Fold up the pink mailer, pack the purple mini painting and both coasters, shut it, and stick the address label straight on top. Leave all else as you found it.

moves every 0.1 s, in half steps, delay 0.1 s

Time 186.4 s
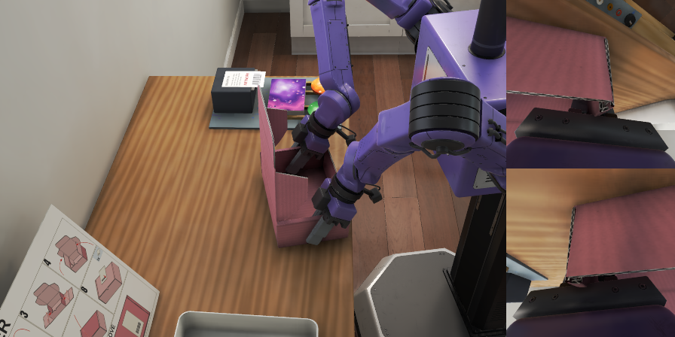C543 R506739507447585499512506401024e536632566 L515739449451586486517494402015e558625408

hold
hold
hold
hold
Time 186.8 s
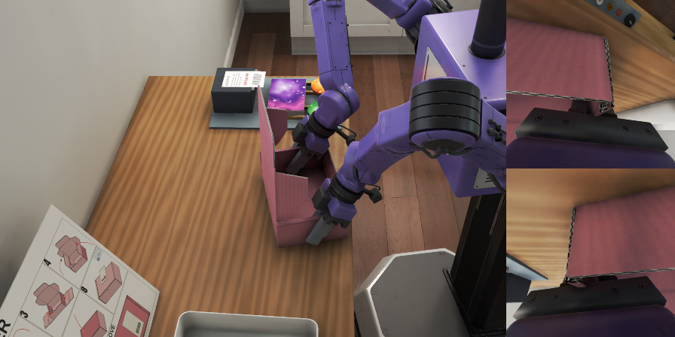C543 R506739507447585499512506401024e536632565 L515739449451586486517494402015e558625408

hold
hold
hold
R493524504503504510500 L495504498496500502507
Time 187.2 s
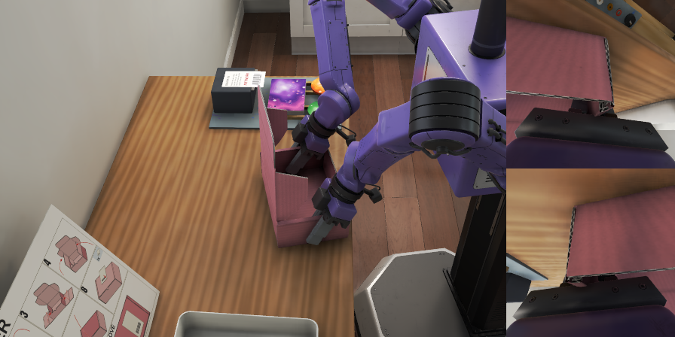C543 R506739507447585499512506401024e536632565 L515739449451586486516494402015e558625408

R493516504
R495508503504504507500 L494508496496498509500
R495502503 L491514496494496514500
L491524496
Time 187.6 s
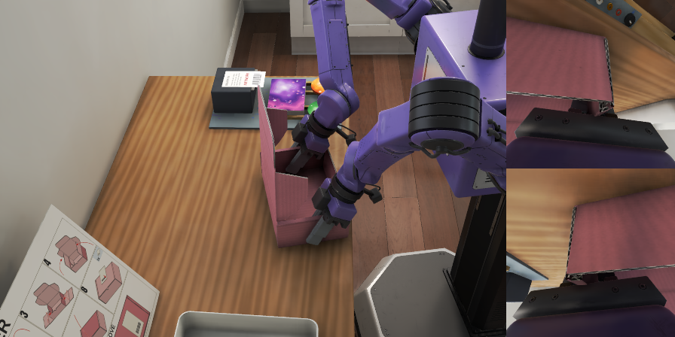C543 R507739508448585500511507401024e536631565 L515739449449585486516494402016e558625409

R494502501 L493534495
L496536496496496509507
R496506500
R496504500499500498500 L496502500500500500500
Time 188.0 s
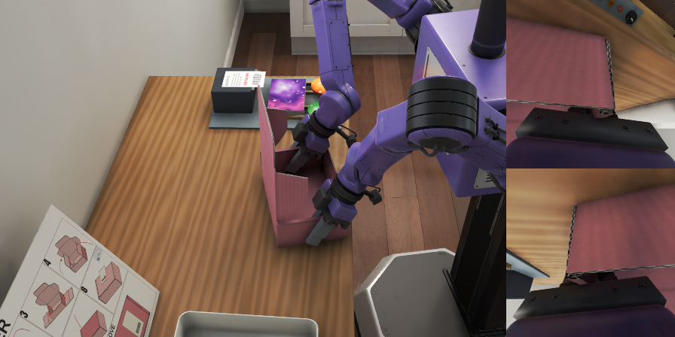C543 R506738508446584501510508401024e536631564 L515739449449585486517494402016e557625409

hold
hold
R496502500501500502500 L495502498
hold
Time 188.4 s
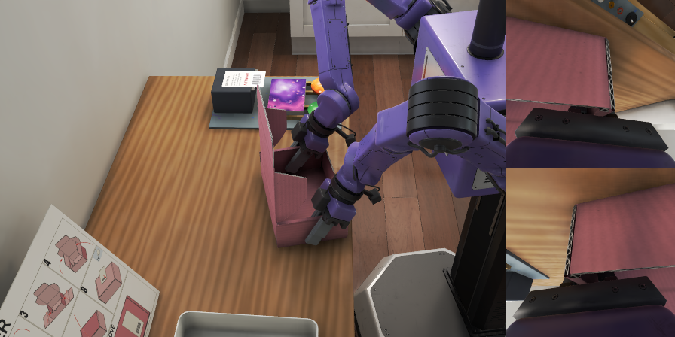C543 R506739508447585501510507401024e537631565 L515739449449585487517495402016e558625409

R497502499499500503496 L496502500497500504506
R496502497497498504500 L495502498498498505500
R496502497496498504496
L495502498498498505500
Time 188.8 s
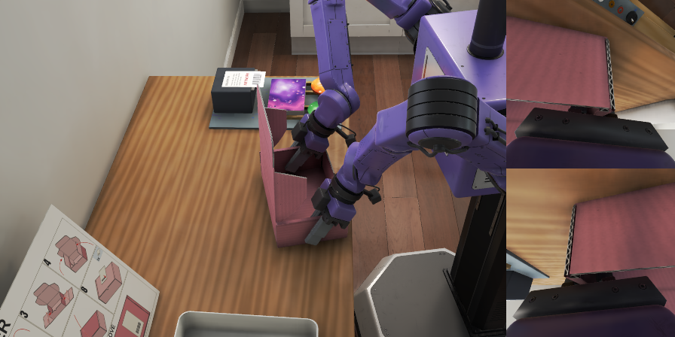C543 R506738508446584500511506401017e537631565 L514739449449585487517495402016e558625409

R497498499498500501496 L495498498
R497486499 L495486498497498504506
R497470499 L496470497
R500454500 L500452500
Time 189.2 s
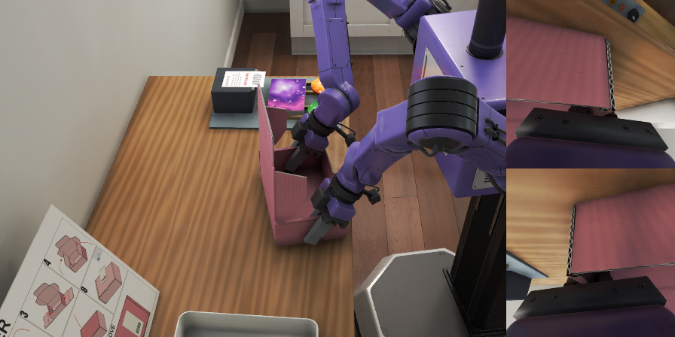C543 R505736507446584498511505401016e538630567 L513736449447584486517495402016e559624409

R503450501501500502496 L503448501
hold
R501484502 L500484500
R498496501502502499500
